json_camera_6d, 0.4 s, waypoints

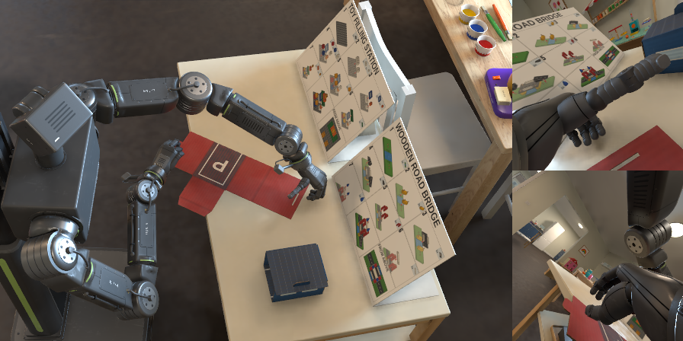R -242 -57 1978, 27 -16 95, 34 -91 -25, 16, tips 13 25 105, 20 54 105, 5 53 105, -8 34 55, -18 33 50. L 160 83 1949, -8 73 68, -91 -33 25, 18, tips 103 -2 27, 17 -32 94, 4 -34 92, -9 -32 90, -22 -36 83. Base. Camera 1680, 7 -55 -83
{"right": {"position": [-0.242, -0.057, 1.978], "rotation": [-0.900, -0.393, 0.190, 0.343, -0.905, -0.252], "gripper": 0.016, "thumb": [0.013, 0.025, 0.105], "index": [0.020, 0.054, 0.105], "middle": [0.005, 0.053, 0.105], "ring": [-0.008, 0.034, 0.055], "little": [-0.018, 0.033, 0.050]}, "left": {"position": [0.160, 0.083, 1.949], "rotation": [-0.410, 0.597, -0.689, -0.909, -0.330, 0.254], "gripper": 0.018, "thumb": [0.103, -0.002, 0.027], "index": [0.017, -0.032, 0.094], "middle": [0.004, -0.034, 0.092], "ring": [-0.009, -0.032, 0.090], "little": [-0.022, -0.036, 0.083]}, "base": [0.000, 0.000, 0.000]}

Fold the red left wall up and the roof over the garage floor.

{"right": {"position": [-0.240, -0.055, 1.985], "rotation": [-0.899, -0.395, 0.187, 0.345, -0.904, -0.252], "gripper": 0.016, "thumb": [0.013, 0.025, 0.105], "index": [0.020, 0.054, 0.105], "middle": [0.005, 0.054, 0.106], "ring": [-0.008, 0.034, 0.056], "little": [-0.018, 0.033, 0.050]}, "left": {"position": [0.159, 0.085, 1.950], "rotation": [-0.409, 0.598, -0.689, -0.909, -0.330, 0.254], "gripper": 0.018, "thumb": [0.103, -0.001, 0.026], "index": [0.017, -0.032, 0.093], "middle": [0.004, -0.034, 0.092], "ring": [-0.009, -0.032, 0.090], "little": [-0.017, -0.035, 0.082]}, "base": [0.000, 0.000, 0.000]}
